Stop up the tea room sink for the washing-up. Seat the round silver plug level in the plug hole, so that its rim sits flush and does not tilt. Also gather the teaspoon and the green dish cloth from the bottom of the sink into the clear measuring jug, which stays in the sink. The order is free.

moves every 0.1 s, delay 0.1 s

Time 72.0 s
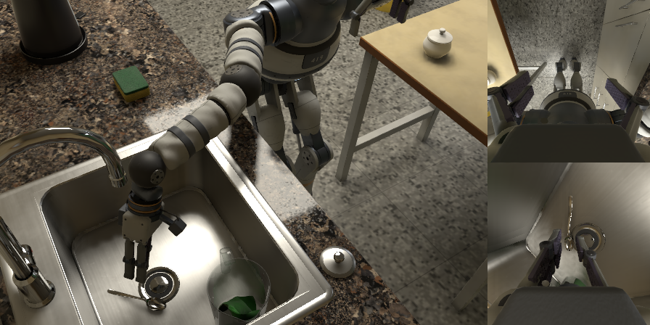C549 R447713369485591462526541588026e498655443 L576650491500600500414500449120e624615532

R496520492500500500497
R494526490
R495525491499500500496
R495523492
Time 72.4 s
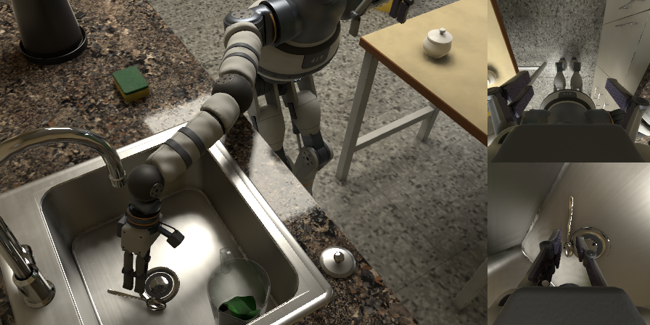C549 R445722366485591463526540588023e492662443 L576650491500600500414500449120e624615532

R496521492499499500488
R496515494
R498509496500500500488
R499505497
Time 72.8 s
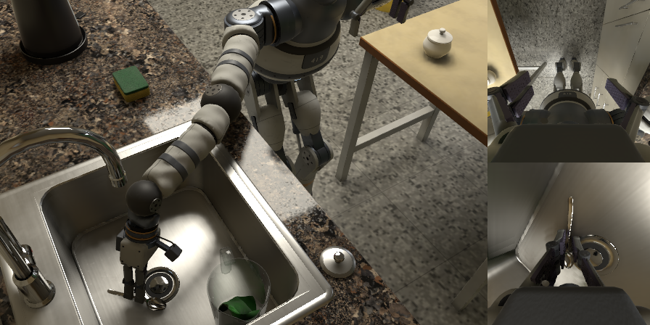C549 R444729363485591462526541588003e486668443 L576650491500600500414500449120e624615532

R499505498
hold
R499506500
hold
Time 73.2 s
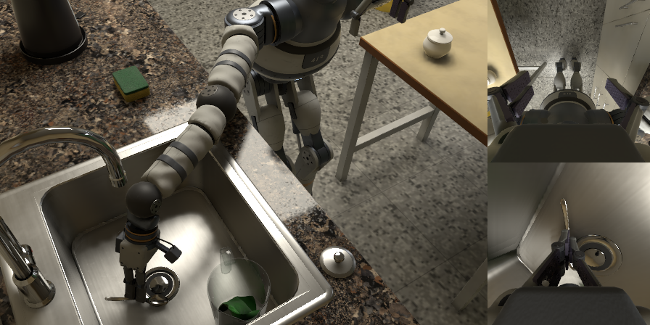C549 R444728363485591461526541587000e485669444 L576650492500600500414500449120e624615532

hold
R493499501502493505500
R486491502504486511500
R477484502505479519500
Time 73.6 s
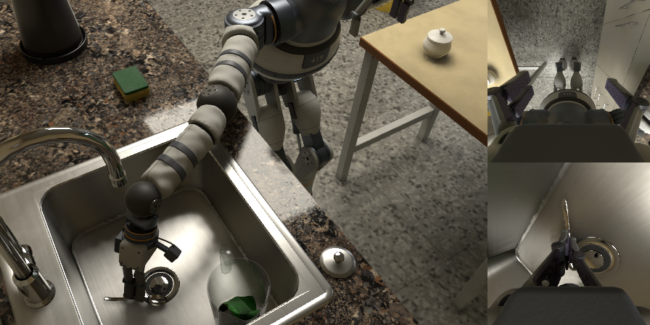C549 R441727363482591462515540590000e484668444 L576650491500600500414500449120e624615532

R473480502506474525500e505497498
R470480501507471528500
R480488500505481519500
R492495499502492508500
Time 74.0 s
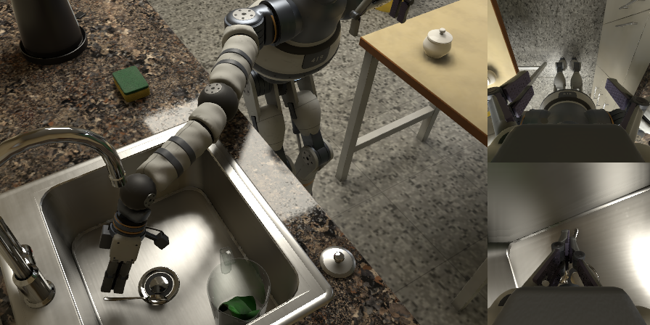C549 R431720364467586460472531591000e486667443 L576650491500600500414500449120e624615532

hold
R500500500
hold
hold
R496505500501496504500
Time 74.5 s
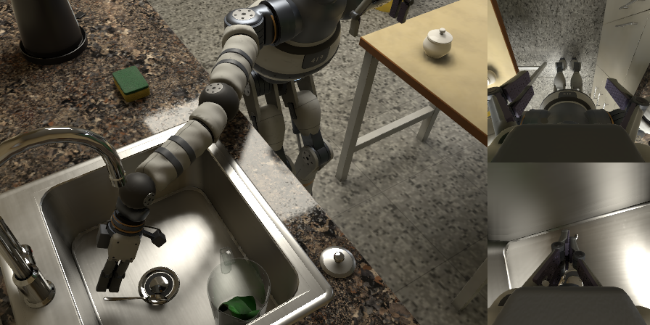C549 R431720363466585460470530590000e486667443 L576650491500600500414500449120e624615532

R491511500502491508500
R489514500502489510500
R490514500502489509500
R493515500502492507500
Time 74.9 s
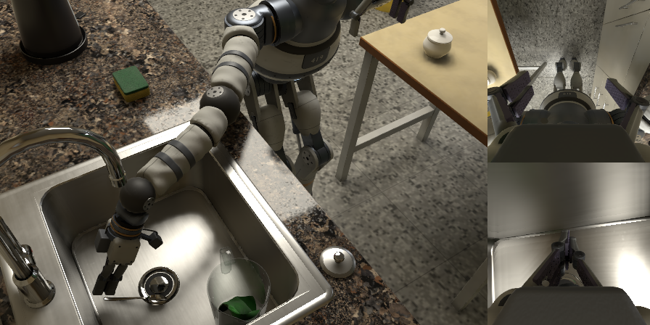C549 R427725363462582457455524586000e487670443 L576650491500600500414500449120e624615532

R495516501501495504500
R497511504501498501500
R497504510501499498500
R495502520503499496500
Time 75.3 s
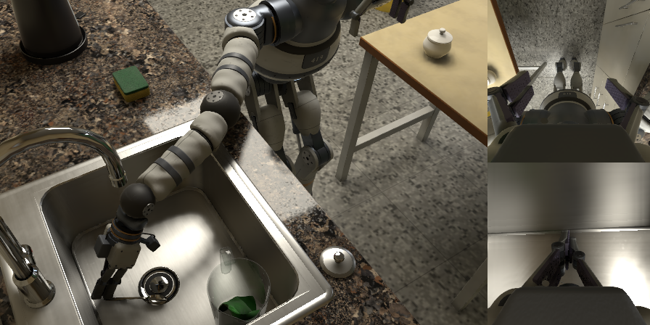C549 R425729365462582457450521584000e487671443 L576650491500600500414500449120e624615532

R492501527504499494500
R491501533504499493500e502482500
R491501535504498492500
R491501535505498493500
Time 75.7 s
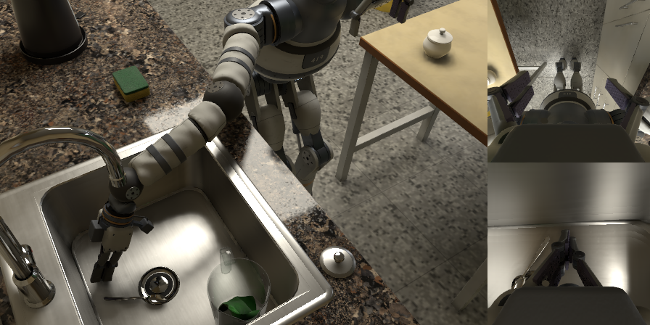C549 R422729377470587460450522584000e489664443 L576650491500600500414500449120e624615532

R492501533505498493500
R492501530505499494500
R493498524504499495526
R496485514503500497500
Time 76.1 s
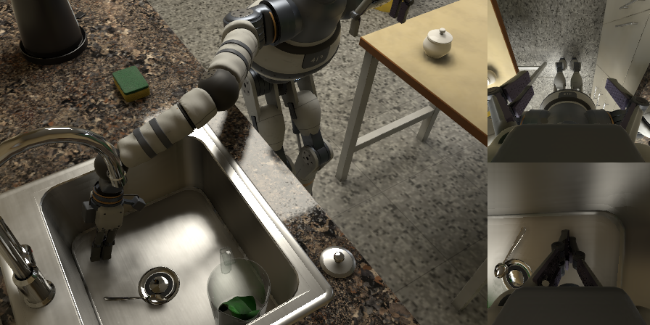C549 R418730389479591464450521584000e485657444 L576650491500600500414500449120e624615532

R498473506e501487502
R500477501e504492501
R500490500500500500500
hold
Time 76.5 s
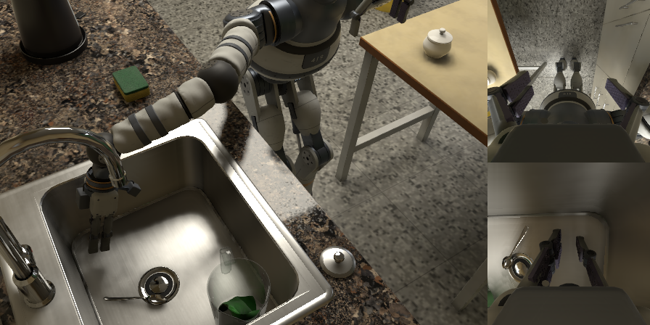C549 R418722391480592465450521584026e486654445 L576650491500600500414500449120e624615532

hold
hold
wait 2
R504502485498502502483
R509504469496503505474
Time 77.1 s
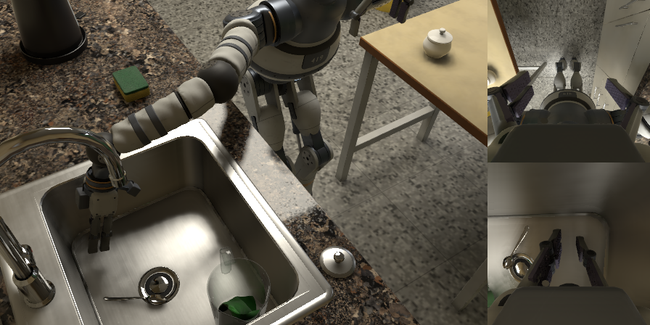C549 R418722390480591465450521584026e486654445 L576650491500600500414500449120e624615532

R513505455495503509500
R514505451494502511500
R515505450494501511500
R514507455494501510500
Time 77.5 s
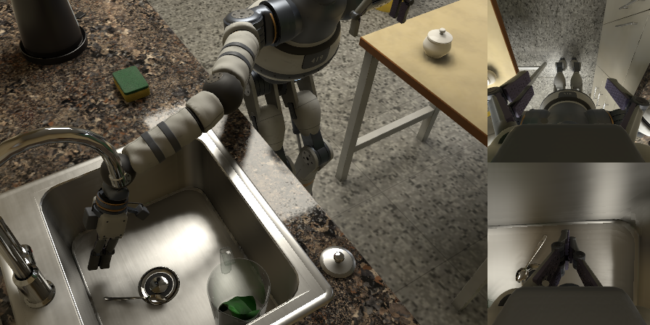C549 R423724373468586460451521585000e489665443 L576650491500600500414500449120e624615532

R510513470
R505517486497500503500
R501512496
hold
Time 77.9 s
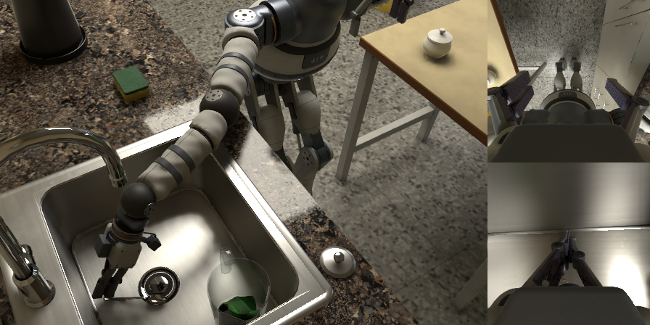C549 R426729363461581457450520584000e487672443 L576650491500600500414500449120e624615532

hold
hold
hold
R499503503
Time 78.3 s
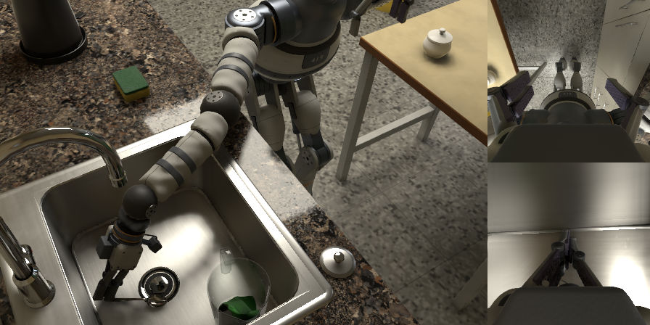C549 R426729363461581457450521584000e487672443 L576650491500600500414500449120e624615532

R498503508501499499500
R496503517503499498500e509494498
R494503523504499497500
R493503529505499496500
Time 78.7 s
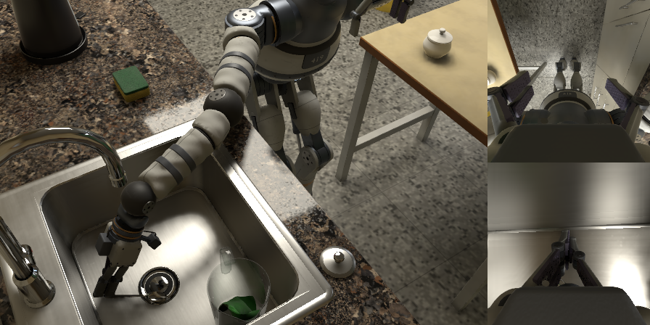C549 R426729367463582457450521584000e490669443 L576650491500600500414500449120e624615532

R493504532506499495500
R493504534506499495500
R492504533506499496500
R492504532506499496500e499491501
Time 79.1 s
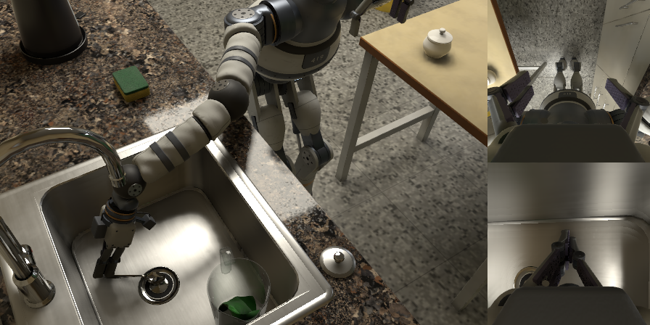C549 R423729380469587462450519584000e491661443 L576650491500600500414500449120e624615532

R493503529506500497510
R495499521504500498509
R497492510502500499526
R499480503
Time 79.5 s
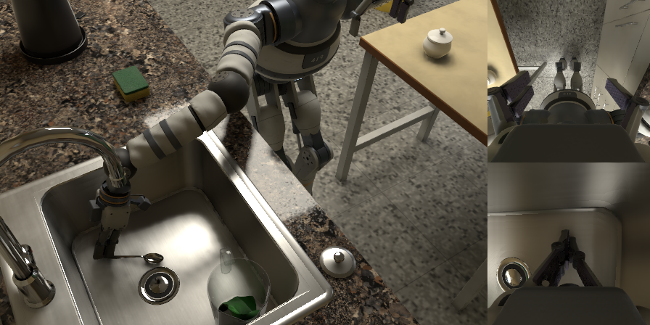C549 R420729389472590466450516585000e491658443 L576650491500600500414500449120e624615532

R500471501
R500478500
R499491500
hold
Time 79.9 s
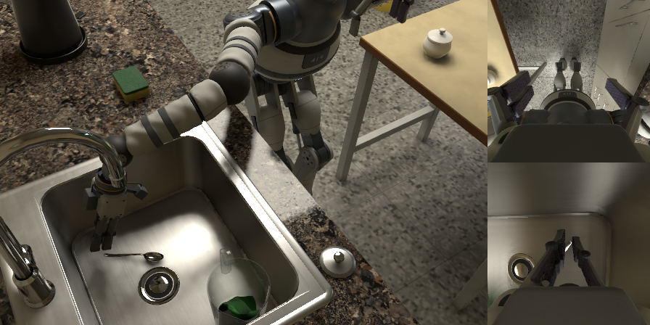C549 R420720390473590466450516585026e492654444 L576650491500600500414500449120e624615532

R500500500
hold
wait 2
R507497500502508493500
R514494501504516486500
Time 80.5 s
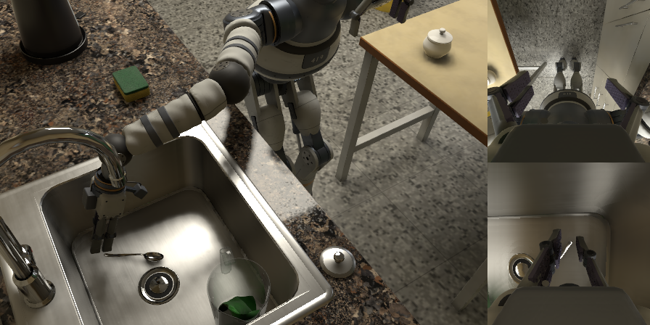C549 R420720390473590467451516585026e491654444 L576650491500600500414500449120e624615532

R520491501506522482500
R521490501507524481500
R520491501508525481500
R517496501508523482500
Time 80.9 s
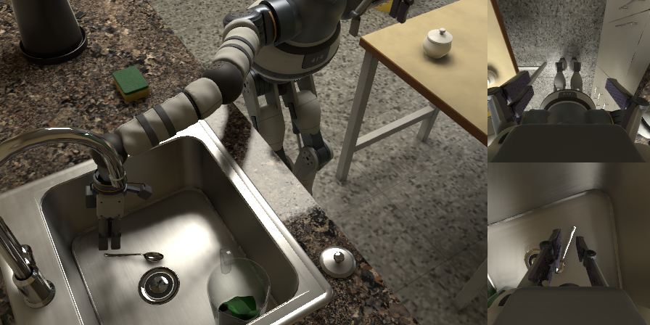C549 R428716390488598481483517597026e485654445 L576650491500600500414500449120e624615532

R511506500506516488500
R505515499503507494500
R502514499
R500506499
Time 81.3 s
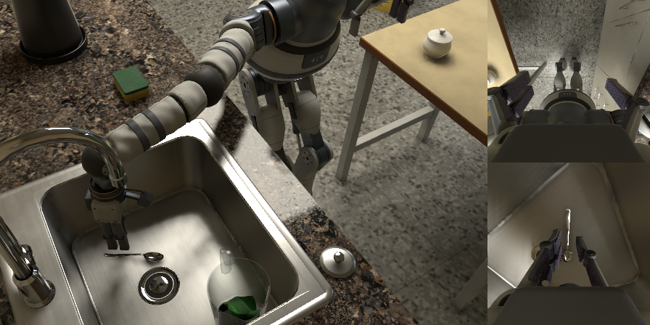C549 R432719390499600490504510599026e477659446 L576650491500600500414500449120e624615532

hold
hold
hold
R501510498500501500497
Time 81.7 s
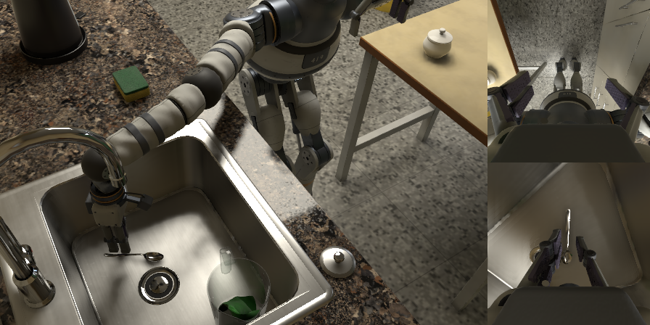C549 R432720390499599490504510599026e477659446 L576650491500600500414500449120e624615532

R501520497500502500496
R500526496
R500523496
R501515497499500500489
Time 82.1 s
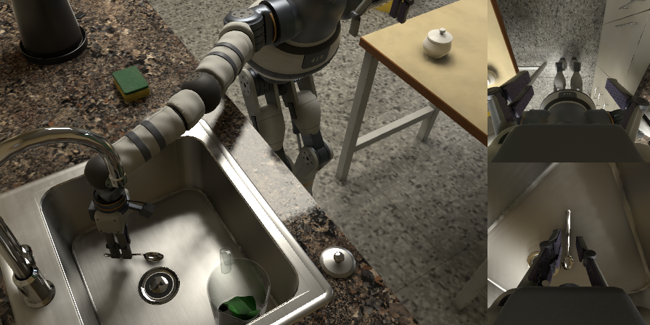C549 R433728389499600490505510599022e476665446 L576650491500600500414500449120e624615532

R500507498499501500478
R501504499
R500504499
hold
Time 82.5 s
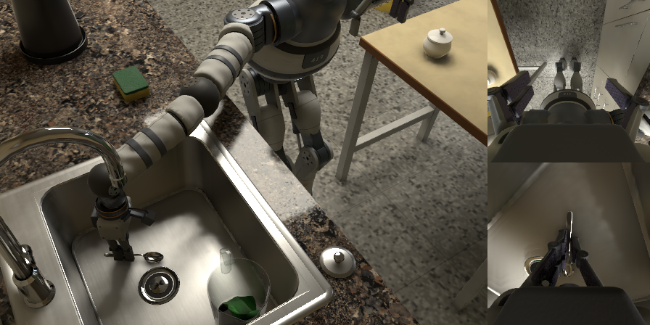C549 R433730388499599489506511599006e475666446 L576650492500600500414500449120e624615532

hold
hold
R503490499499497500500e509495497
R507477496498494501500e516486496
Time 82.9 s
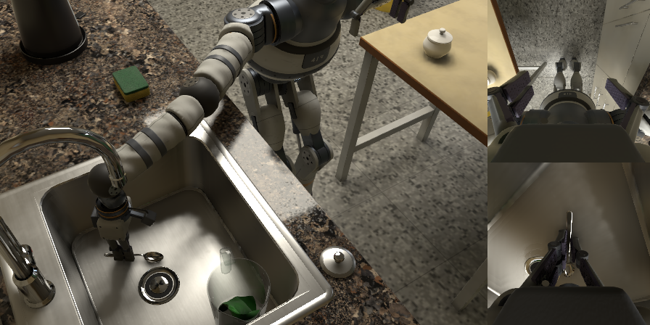C549 R433730388499599489505511599006e477665446 L576650491500600500414500449120e624615532

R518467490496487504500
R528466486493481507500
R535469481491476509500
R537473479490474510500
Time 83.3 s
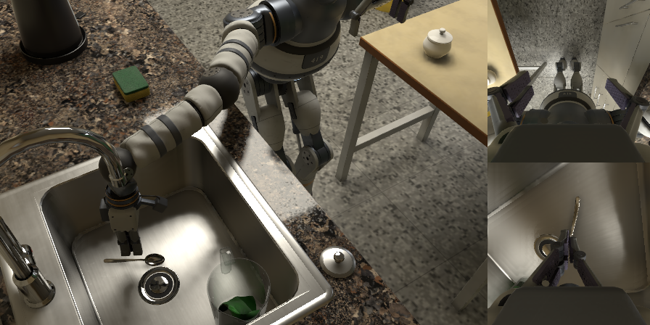C549 R443716383495598479481520596000e491655444 L576650491500600500414500449120e624615532

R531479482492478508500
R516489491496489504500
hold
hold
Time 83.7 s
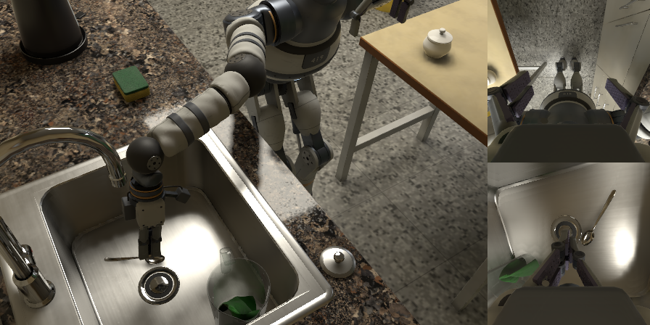C549 R451711378493595470460525588000e500650445 L576650491500600500414500449120e624615532

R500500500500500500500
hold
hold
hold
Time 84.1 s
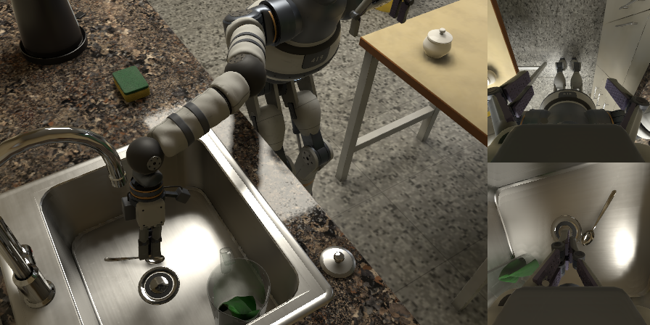C549 R451711378493595470460525588000e500650445 L576650491500600500414500449120e624615532

hold
R490506507503508496512
R479511514507516493526
R470514519510523490500
R470513520510524491500
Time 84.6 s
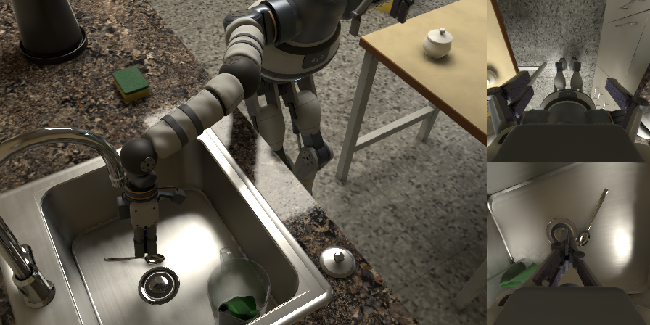C549 R445714381495597477475521594000e491653444 L576650491500600500414500449120e624615532

R477516516508519493500
R486517508505511496500
R494512503502505498500
R498505501
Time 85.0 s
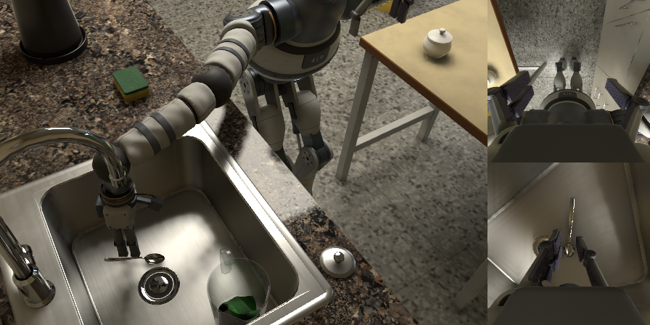C549 R437720387500599488499512599026e480659445 L576650491500600500414500449120e624615532

hold
hold
hold
hold
R500509499500500500497
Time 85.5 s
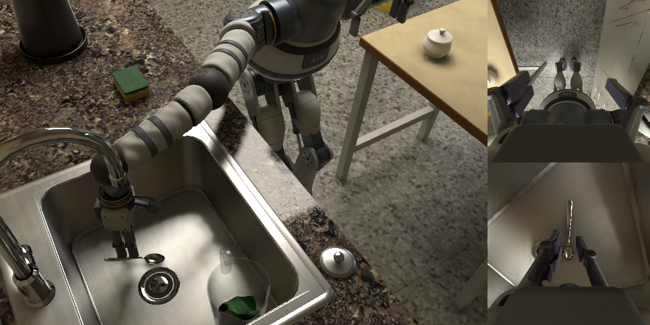C549 R437720387500599488500512599026e481659445 L576650491500600500414500449120e624615532

R500518498500501500500
R500523497500501500496
R500520497
R500513498
